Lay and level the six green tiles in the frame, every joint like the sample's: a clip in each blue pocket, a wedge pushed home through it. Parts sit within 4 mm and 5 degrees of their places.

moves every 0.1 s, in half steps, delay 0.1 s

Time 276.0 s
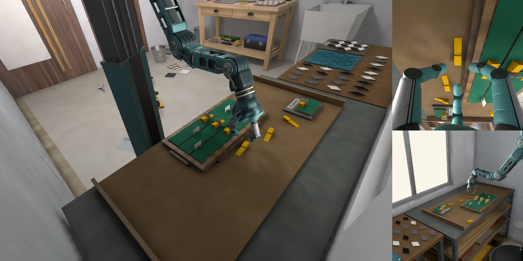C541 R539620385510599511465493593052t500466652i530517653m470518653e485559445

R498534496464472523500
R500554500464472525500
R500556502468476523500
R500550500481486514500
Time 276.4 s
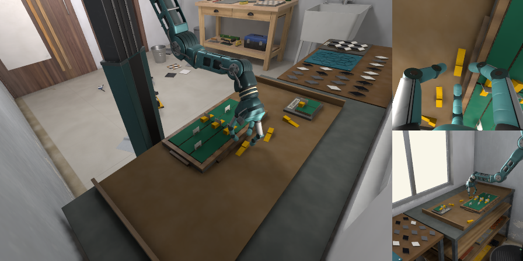C541 R538626384494599488449507586052t500466652i530517653m470518653e486561450

R500540498
R497522492
R493508487
R493500485500500500500
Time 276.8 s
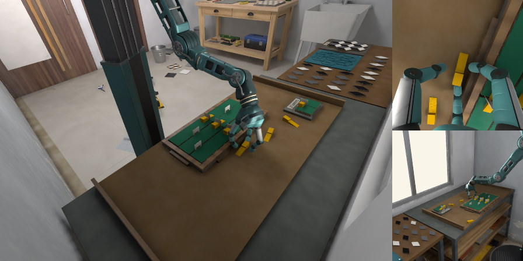C541 R538633383491598483445510583052t500466652i530517653m470518653e487560451

R492500483
R492500483
R492500483
R493498485
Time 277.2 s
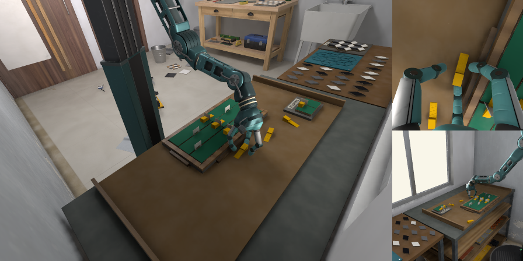C541 R536633379491598483445510583052t500466652i530517653m470518653e487559449

R493500485
R491500485
R492500483
R492498483
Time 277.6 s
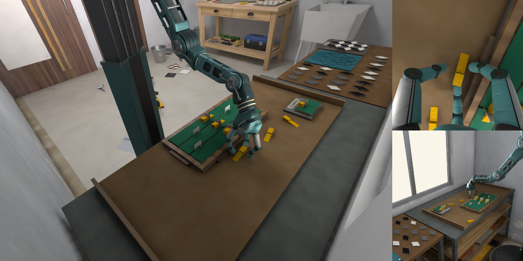C541 R535633376491598483445510583052t500466652i530517653m470518653e487558447

R493500485
R495500490
hold
hold
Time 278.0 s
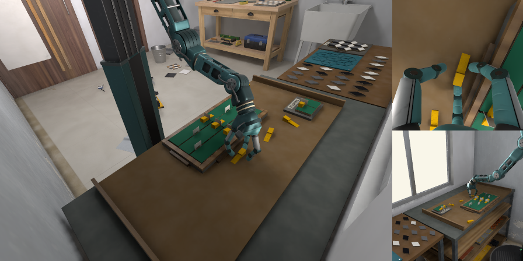C541 R533633373491598483445510583052t500466652i530517653m470518653e487557444

hold
R500482502
R502464504500502498500
R503456506507510493500
R501462506517520488500
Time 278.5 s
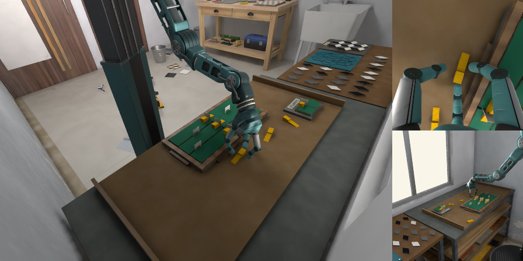C541 R534630373491598483445510583052t500466652i530517653m470518653e486558446

R500470504526532479500
R503478506534540475500
R503484506534540475500
R501486506530536477500
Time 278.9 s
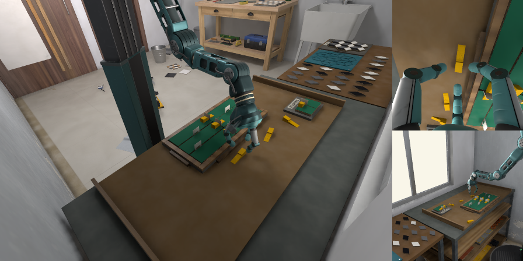C541 R534623375503600500464501593052t500466652i530517653m470518653e486557443

R500492504519522486500
hold
R500500502
hold
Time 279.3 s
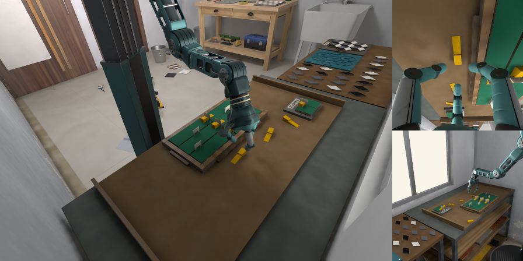C541 R535621376514598513480490597052t500466652i530517653m470518653e485555439

hold
R498518500500494500500t500502501i497498500m503499500
R498534500500486500500t500504501i495497500m504497500
R498544500500486500500t500504500i495497500m504497500
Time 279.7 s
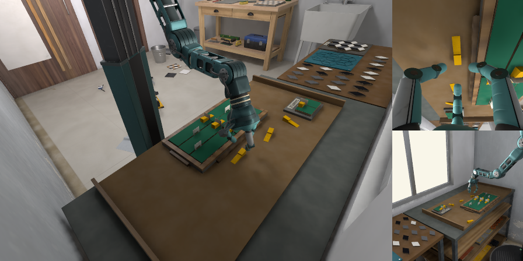C541 R535623376514598513478490597051t500467652i529517653m470517653e485555439

R500544500t500506500i495497500m504497500
R500542500t500506500i495497500m504497500
R500536500t500505500i495497500m504497500
R500522500t500506500i495497500m504497500
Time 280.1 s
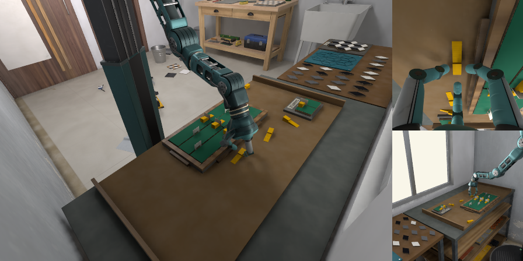C541 R534631377513598514472490596040t500472653i524514653m475515653e486553437

Rt500506500i495497500m504497500
Rt500506500i495497500m504497500
Rt500506500i495497500m505497500
Rt500501500i499499500m505497500
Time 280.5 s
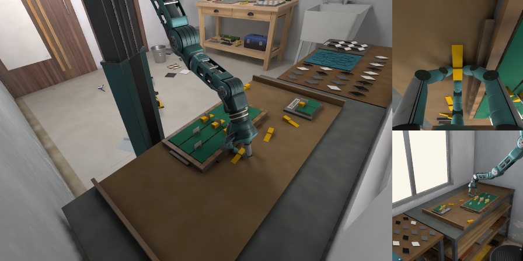C541 R534634376513598514472490596025t500480653i517510653m480511653e487552436

Rm505497500
Rm505497500
Rt500503499i496498498m502499499
Rt500508497i491495496m506497497
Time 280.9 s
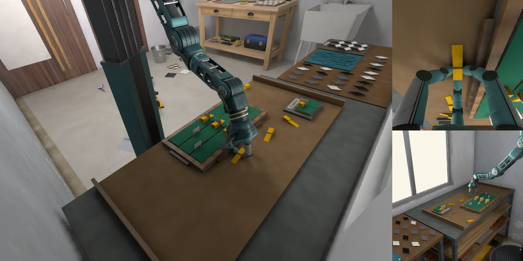C541 R534634377513598514472490596021t500481653i517510654m485508653e487552436

Rt500511495i486492493m510494494
R500496500t500511495i486491493m511493494
R500480500500508502500m511494494
R502458502498522504500
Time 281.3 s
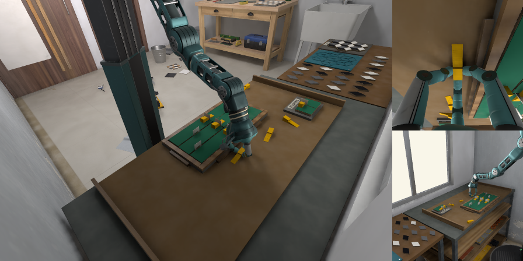C541 R534634377513598514473490596017t500483652i516509653m487508652e486552436

R505436512499538506500t500511495i486491492
R511426527499552506500i485491492m511494494
R523440552499562506500t500512495i485491492
R533464575499566508500i485491492
